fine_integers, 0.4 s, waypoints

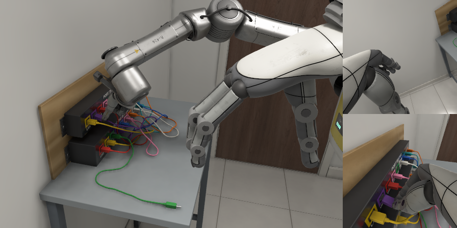R 793 -122 141, 56 -9 -82, -15 -99 0, 0, tips 17 43 135, 18 54 135, 7 47 74, -11 44 66. L 460 404 397, 0 0 -100, -100 0 0, 104, tips 9 10 133, 25 -112 135, 6 -113 135, -11 -113 131. Base. Camera 535 696 585, 6 -89 -46, -100 -9 4
79304,-12221,14108,29461,-2261,9173,0,1717,4288,13527,1809,5434,13527,655,4734,7443,-1053,4442,6598,45961,40361,39738,-22213,22212,-5,10370,877,991,13309,2491,-11246,13485,648,-11255,13531,-1139,-11325,13129,0,0,0

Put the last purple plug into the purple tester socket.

81129,-12556,13754,29376,-2273,9313,72,1909,6059,12967,2092,3990,12978,654,4733,7430,-1051,4445,6588,46390,40334,39572,-22207,22214,18,10370,877,990,13309,2492,-11246,13485,648,-11255,13531,-1140,-11325,13129,55,17,1
